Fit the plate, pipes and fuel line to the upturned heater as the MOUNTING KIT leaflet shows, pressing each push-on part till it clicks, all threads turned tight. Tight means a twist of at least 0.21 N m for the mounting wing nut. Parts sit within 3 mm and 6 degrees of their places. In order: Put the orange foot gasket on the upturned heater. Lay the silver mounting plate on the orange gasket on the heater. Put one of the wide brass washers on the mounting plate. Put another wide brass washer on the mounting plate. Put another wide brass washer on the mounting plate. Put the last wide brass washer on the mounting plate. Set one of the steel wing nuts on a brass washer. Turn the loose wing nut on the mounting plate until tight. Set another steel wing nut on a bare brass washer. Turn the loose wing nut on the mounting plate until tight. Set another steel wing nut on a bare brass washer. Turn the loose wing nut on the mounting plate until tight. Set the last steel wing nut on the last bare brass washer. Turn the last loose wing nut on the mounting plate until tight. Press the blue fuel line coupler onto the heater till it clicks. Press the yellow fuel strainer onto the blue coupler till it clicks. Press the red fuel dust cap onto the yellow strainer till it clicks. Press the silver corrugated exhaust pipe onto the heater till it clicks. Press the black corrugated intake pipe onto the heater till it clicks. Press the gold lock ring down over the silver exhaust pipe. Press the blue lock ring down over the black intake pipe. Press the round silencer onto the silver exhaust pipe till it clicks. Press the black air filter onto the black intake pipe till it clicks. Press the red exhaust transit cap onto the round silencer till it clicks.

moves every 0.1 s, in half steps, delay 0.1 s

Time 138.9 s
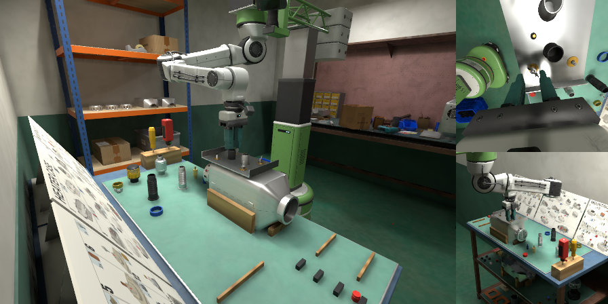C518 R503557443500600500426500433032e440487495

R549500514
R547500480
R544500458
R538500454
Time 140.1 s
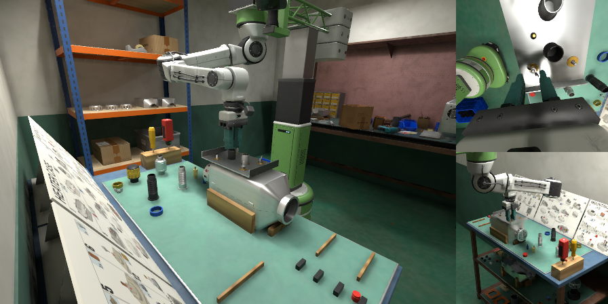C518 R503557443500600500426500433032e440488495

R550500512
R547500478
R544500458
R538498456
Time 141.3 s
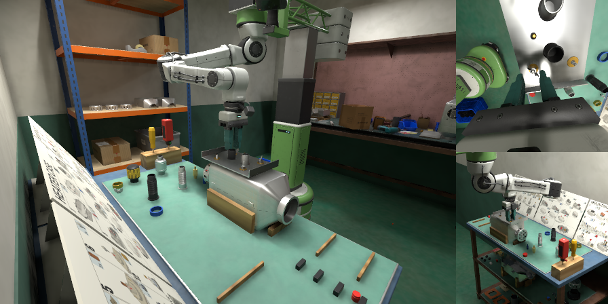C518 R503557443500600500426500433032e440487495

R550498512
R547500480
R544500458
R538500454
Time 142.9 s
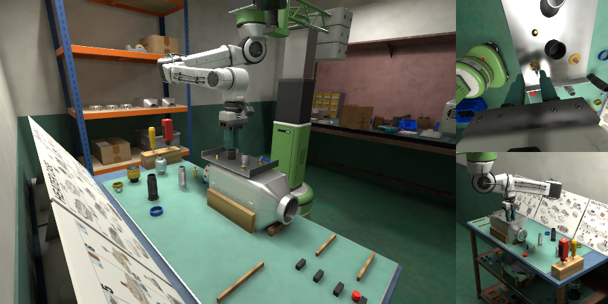C518 R505558440500600500426500433031e441489491

R507500486
R502500494
hold
hold
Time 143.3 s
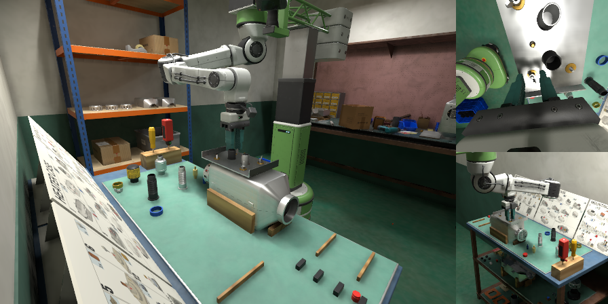C518 R506558437500600500426500433031e442489490

R500498500500500500496
hold
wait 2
R500500502500500500496
hold
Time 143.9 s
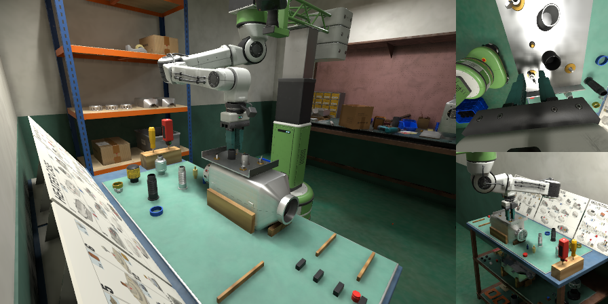C518 R505558437500600500426500433024e442489490

R500500500500500500496
hold
R500500500500500500496
hold
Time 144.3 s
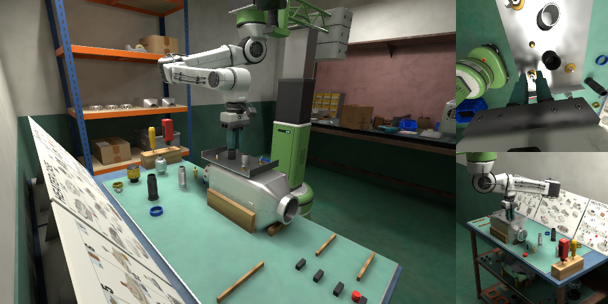C518 R505558437500600500426500433016e442489490

R500500500500500500496
hold
R500498500500500500497
hold
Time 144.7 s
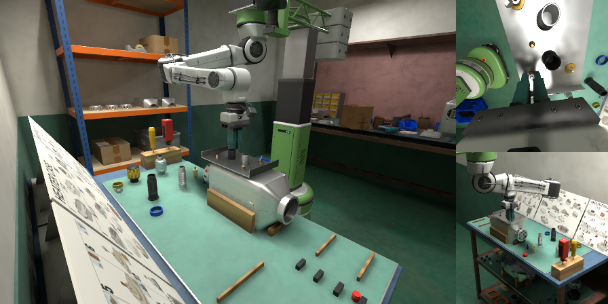C518 R505558437500600500426500432009e442489490

R500498500500500500497
hold
R500498500500508500500
R500500500500546500500
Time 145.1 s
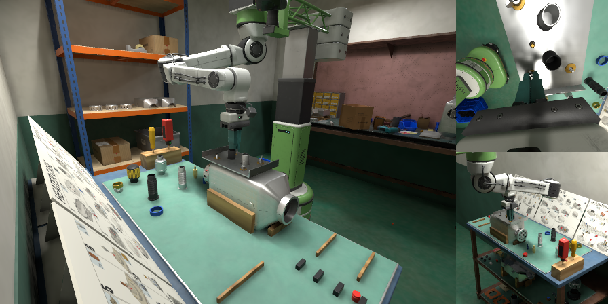C518 R505558438500600500426500433005e442489490

R500500500500586500500
R500500500500608500500e507540514
R500500500500612500500
R500500500500612502500
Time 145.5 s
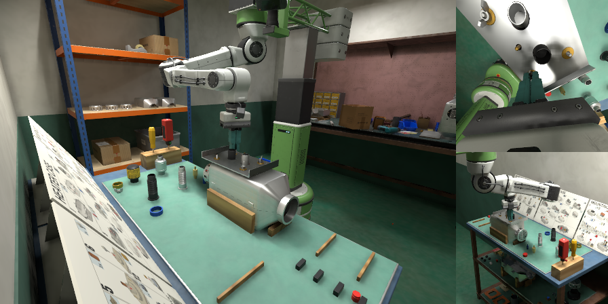C518 R506558438500600500401501488006e444496492

R500500500500606502500e509542514
R498500500498570500500
hold
R498500500500508500500
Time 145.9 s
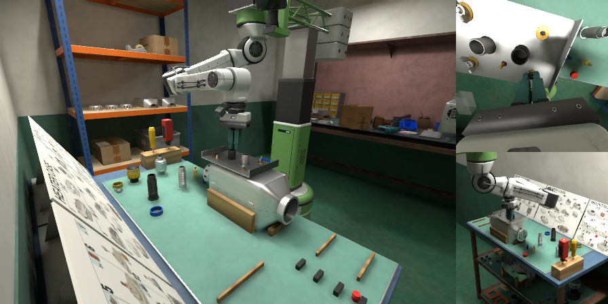C518 R506558438500600500411500545009e445502494

hold
R498500500500504500517
hold
hold
hold
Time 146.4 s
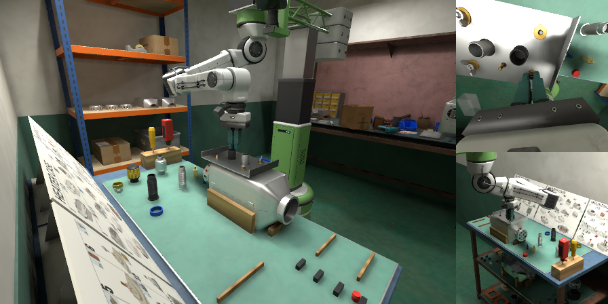C518 R505558438500600500411500546013e445502494

hold
hold
R500494500
R490472500500502500500
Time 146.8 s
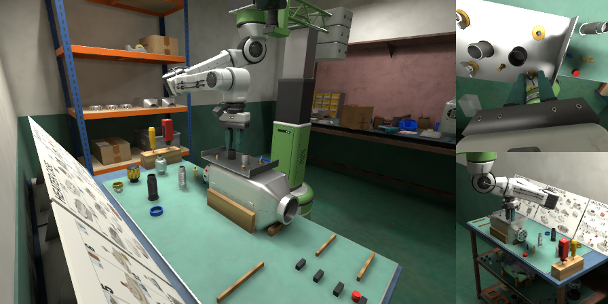C518 R505558438500600500412500547026e445502494

R472448499500504500500
R436442499500510500500
R404448500500516500500
R386458499500520500500
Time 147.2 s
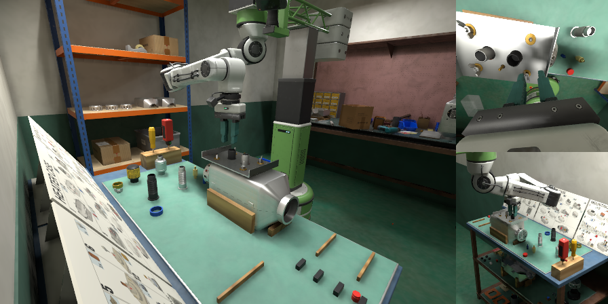C518 R496548437500600499414500551026e440495501

R382470499500520500500
R378482499500522500500e483484559
R376494498500522500500e490492552
R378508499502520502500e492494542
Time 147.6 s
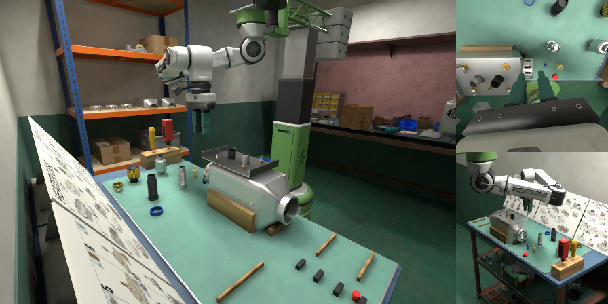C518 R470542437501600500423501564026e436490513

R378518499500518502500
R382534499500520500500
R388550499500522500500
R400568498500524502500
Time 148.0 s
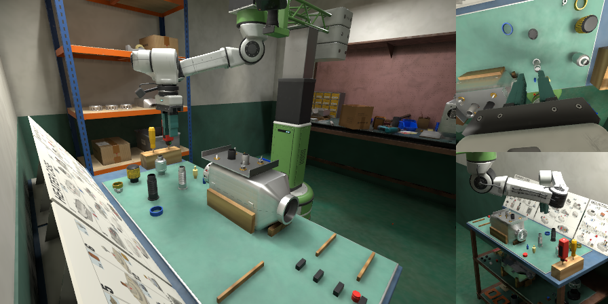C518 R445548437501600500434500575026e436491519

R406580498500524502500
R412586500500522502500
R414588498498522502500
R414588498498522502500
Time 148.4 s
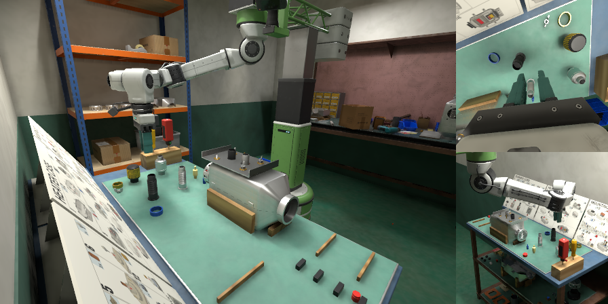C518 R424564436501600500447500585026e438497517

R414588498500520502500
R418586496500520502500
R424582497500518502500
R440572497500514502500
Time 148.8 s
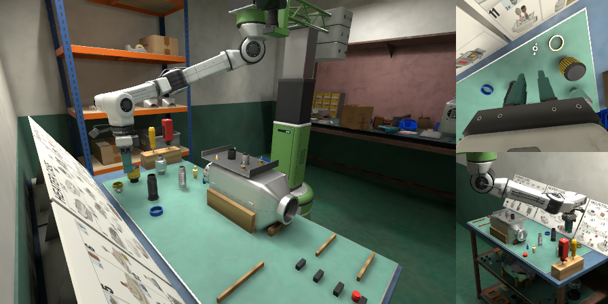C518 R406583436501600500461500592026e442503506

R462560496498510502500
R484536497
R496514498
hold
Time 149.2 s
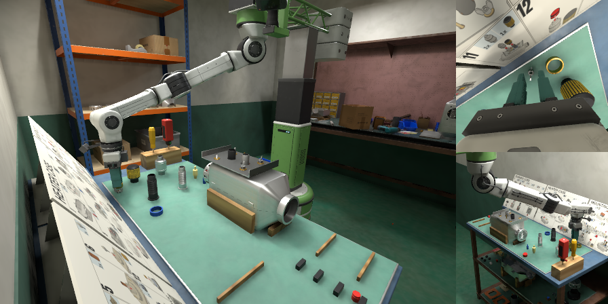C518 R399593436501600500467501594026e445505498

hold
hold
hold
R502500500
hold
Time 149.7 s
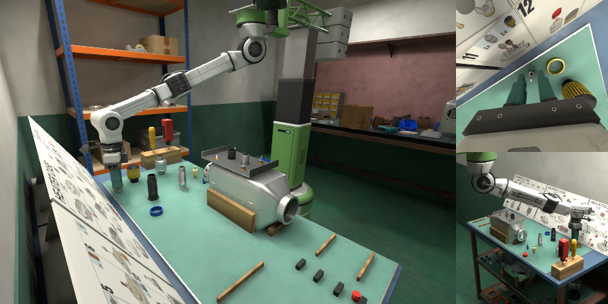C518 R399593436500600500466500594026e445505498

hold
hold
R502514498
R502528498
R502530498
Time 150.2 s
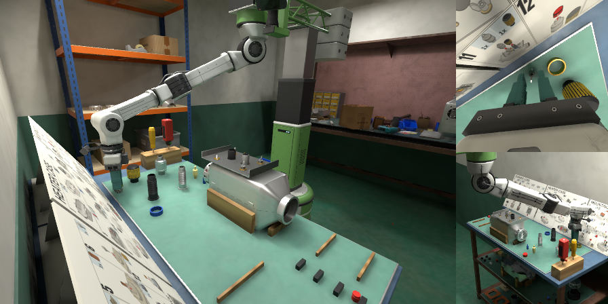C518 R399596436500600500467500594026e447507496

R500524500
R500514500
hold
R500500500
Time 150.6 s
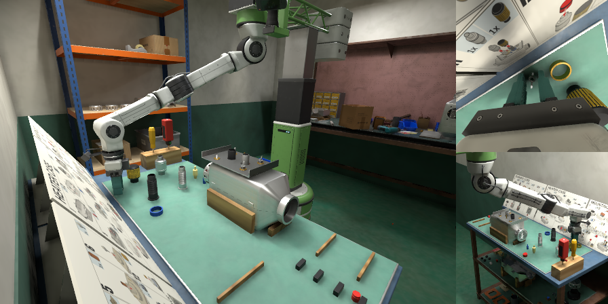C518 R399600436500600500466500594026e448508494

hold
R500500500500500500493
hold
R500498500
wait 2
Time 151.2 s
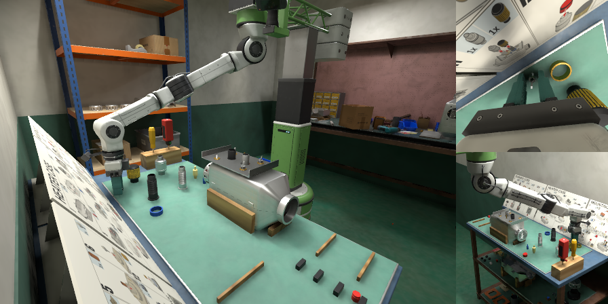C518 R399600436500600500466500594023e448508494

R500500500500500500493
hold
R500498500500500500495
hold
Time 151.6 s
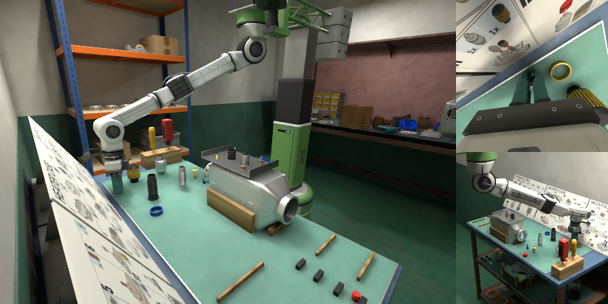C518 R399600436500600500466500594012e448508494

hold
R502496500
R508474498500498500500
R518448499500492500500
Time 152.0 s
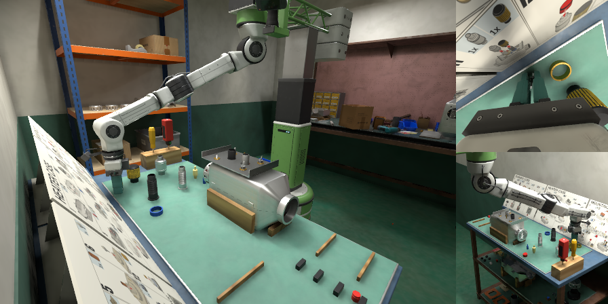C518 R400599436500600500466500594012e447507496

R544428494500470500500
R568422491500448500500
R585418490502436498500e478478551
R589418490502436498500
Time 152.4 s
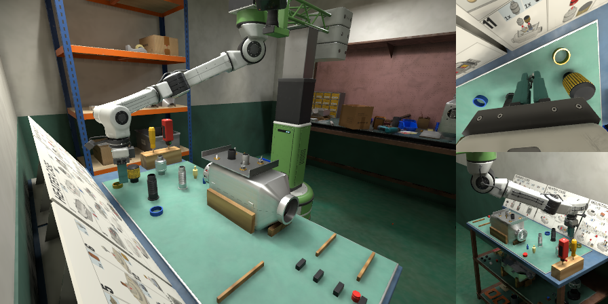C518 R410584434499600499443500582012e441503509

R589416490502436498500
R589414490500434498500
R593416488500430498500
R595422486502428498500
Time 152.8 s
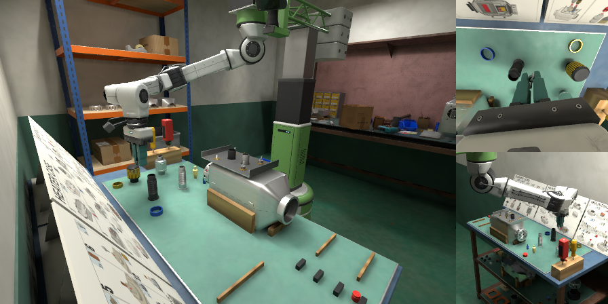C518 R429566432499600499412500547012e437495514

R601432487502428498500
R609444485500430498500
R617460485500434500500e501486468
R619474483500440500500
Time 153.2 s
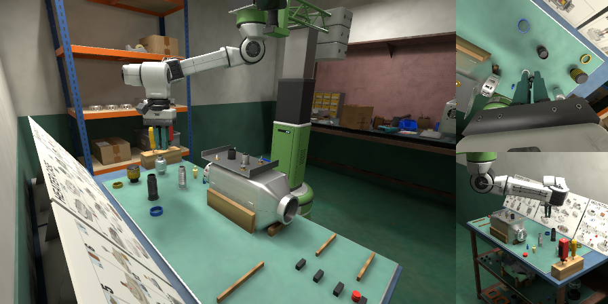C518 R451553429500600500400500497012e436489510

R621488483500440498500
R621496483502440498500
R621498485500440500500
R611500487500442500500
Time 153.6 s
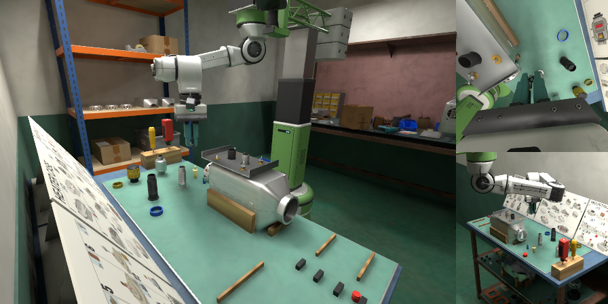C518 R476551426500600500411500454012e439488497

R578514492500458498500
R544524494500478498500
R516518497500492500500
hold
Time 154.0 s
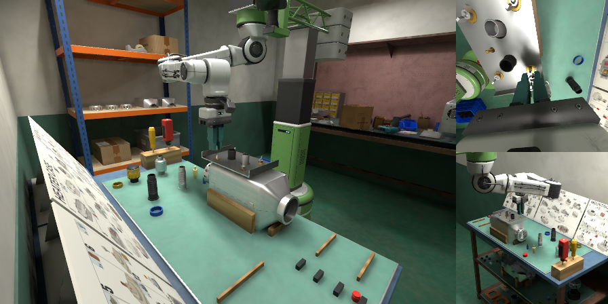C518 R490554424500600500426500433012e442490490

R500502500
hold
hold
hold
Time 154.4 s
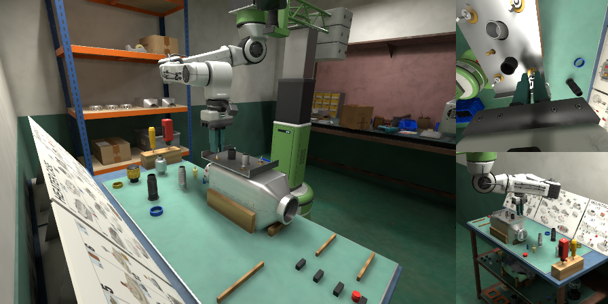C518 R491555424500600500426500433012e442490490

R500502500
R502506500
R502510500
R500510500
R500510500
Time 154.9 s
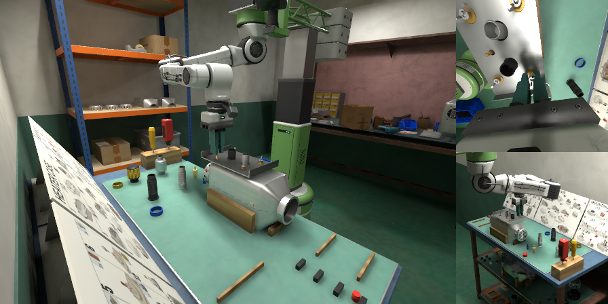C518 R491557424500600500426500433012e442491490

R500510500
R500510500
R500508500
hold
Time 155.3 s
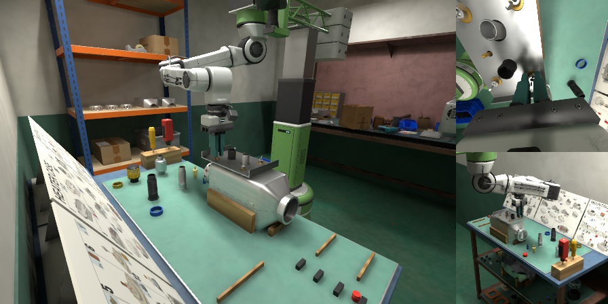C518 R491559424500600500426500433012e443492490

hold
R500500500500500500520
hold
hold
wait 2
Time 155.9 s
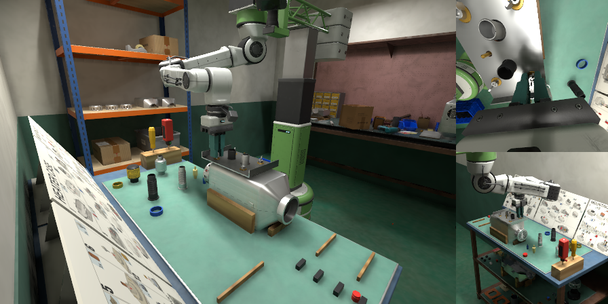C518 R491559424500600500426500433022e443492490

hold
R500498500
R504492496
R508484490e504500490
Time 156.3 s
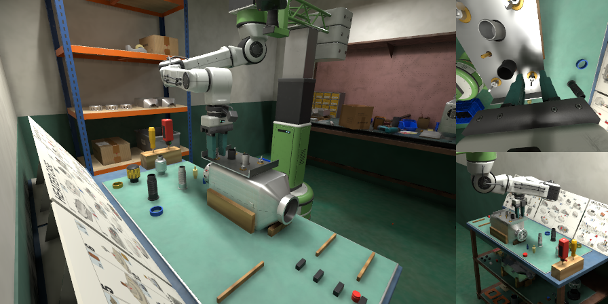C518 R491558424500600500426500433032e443491490

R515486477
R514494465
R490498458
R462498460
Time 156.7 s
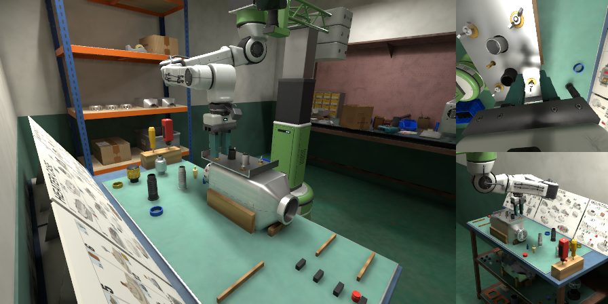C518 R492557417500600500426500433032e445491484

R452498490
R455500522498500500500
R458500542
R464500546
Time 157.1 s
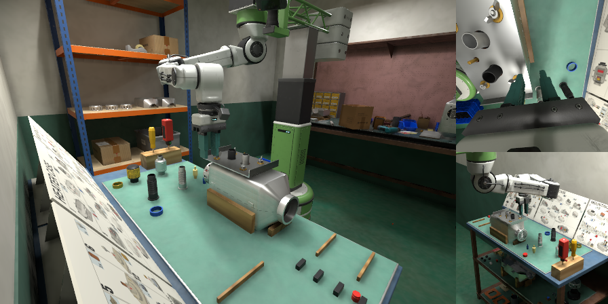C518 R483557419500600500426500433032e442490491

R500500548
R534500544
R549500514e509514488
R547500480
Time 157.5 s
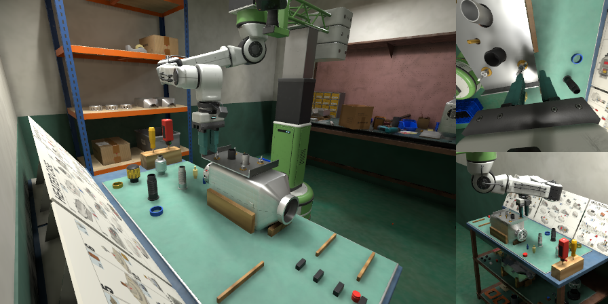C518 R486557426500600499426499433031e441491495

R544500458
R538500454
R504500454
R466498458
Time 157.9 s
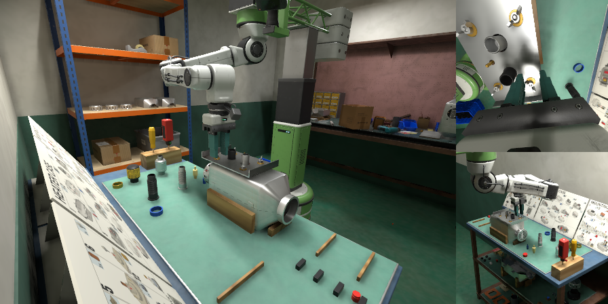C518 R492557417500600500426500433032e445491485

R450498488
R453498520
R458500542
R462500546
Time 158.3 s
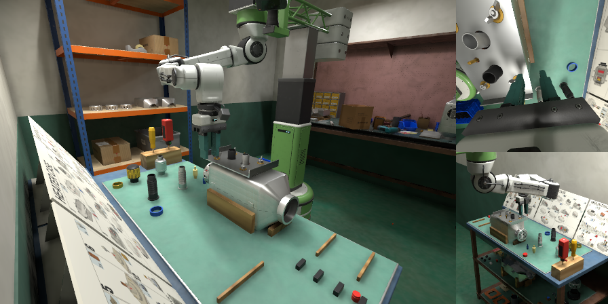C518 R483557419500600500426500433032e442490491

R498500548
R534500544
R549500514e509514488
R547500480
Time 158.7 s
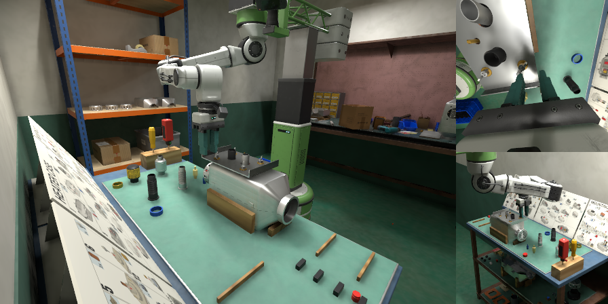C518 R486557426500600500426499433031e441491495

R544498458
R538498454
R502500452
R466500456
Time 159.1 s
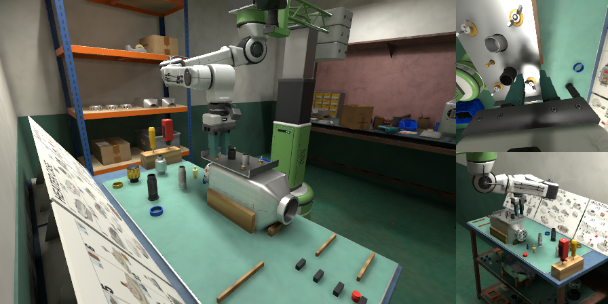C518 R492557417500600500426500433032e445492485

R452498488
R455498522
R458500542
R460500546
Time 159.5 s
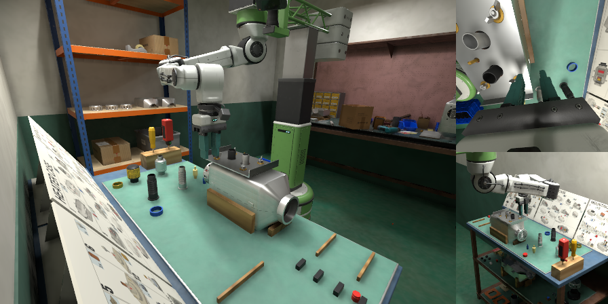C518 R483557419500600500426500433032e442491491

R496500548
R534500544e495510520
R551500514e509512486
R547500480e518508461
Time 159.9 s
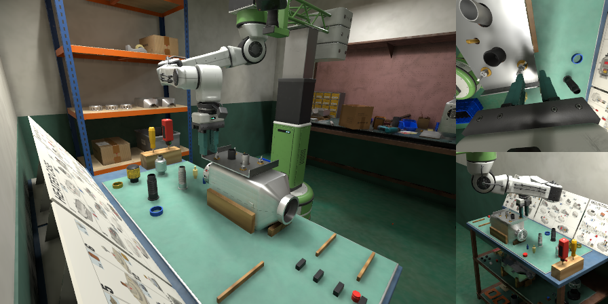C518 R486557426500600500426499433032e441492495

R544498458e524504445
R538498454
R504500452
R466500456
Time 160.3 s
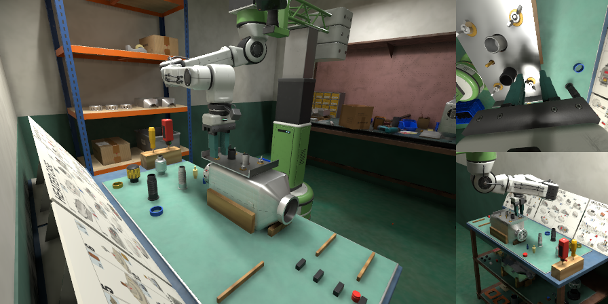C518 R492557417500600500426500433032e446492485

R452500488
R455498522
R458498542
R462498546
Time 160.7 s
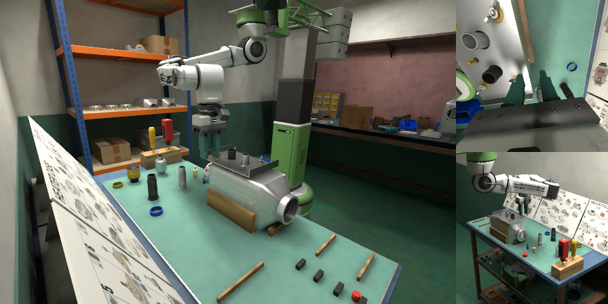C518 R483557419500600500426500433032e442491491

R498500548
R534500544
R549502514
R547500480e520512459
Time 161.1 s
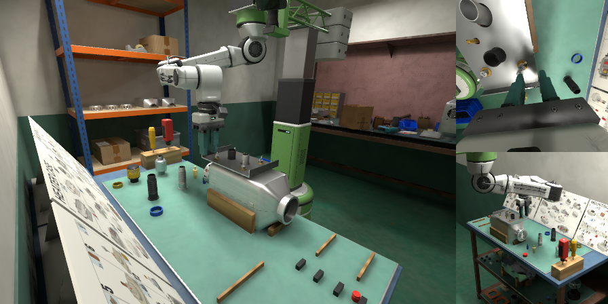C518 R486557426500600499426499433032e441491495

R544500458
R538500454
R504500452
R468500457
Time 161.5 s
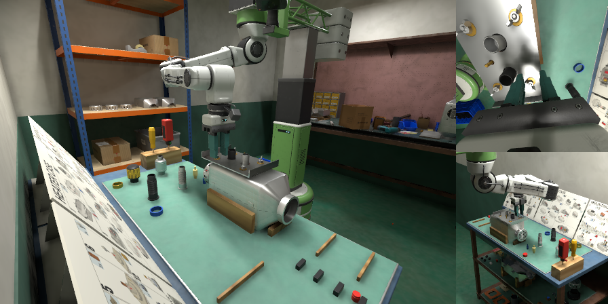C518 R492557417500600500426500433032e446492485

R452498488
R455498522
R458500542
R464500546
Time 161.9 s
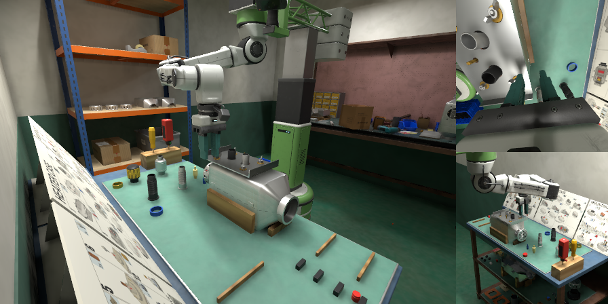C518 R483557419500600500426500433032e443491491

R498498550
R534500546e495510522
R547500514e509512488
R547500478e518508459
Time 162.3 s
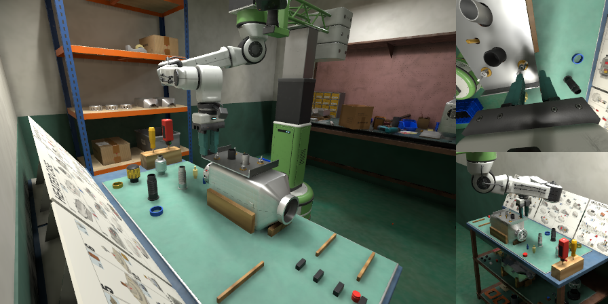C518 R486557426500600500426500433032e441492495

R544498456e525504443
R540498456
R517500469
R497500484
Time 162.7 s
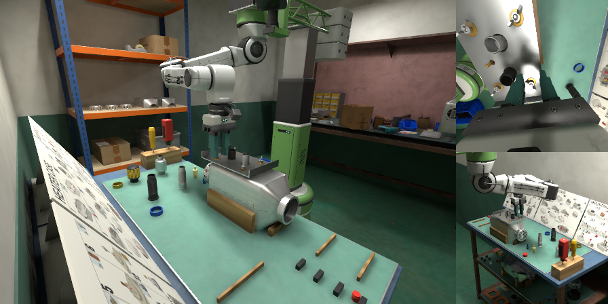C518 R493557418500600500426500433032e445493485

R490500508
R489500528
R492500534
R493500526
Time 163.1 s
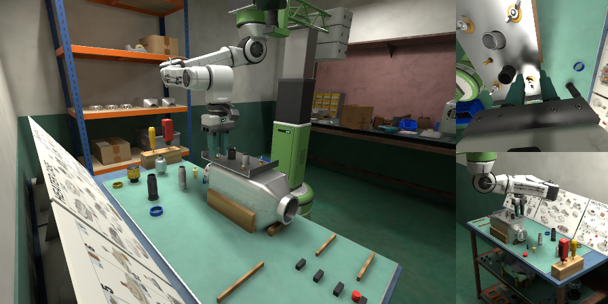C518 R491557422500600500426500433032e444493489

R495500514
R498500506
hold
hold
R502500500500500500496
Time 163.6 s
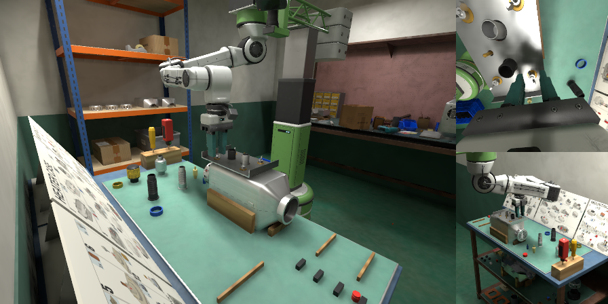C518 R491558424500600500426500433032e443493491

hold
hold
R500498500500500500496
R500498500500500500496
R500500500500500500496
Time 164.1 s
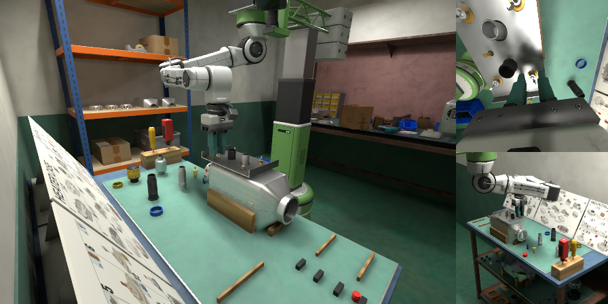C518 R491558424500600500426500433024e443493491

R500500500500500500496
R500500500500500500496
R500498500500500500496
R500498500500500500496
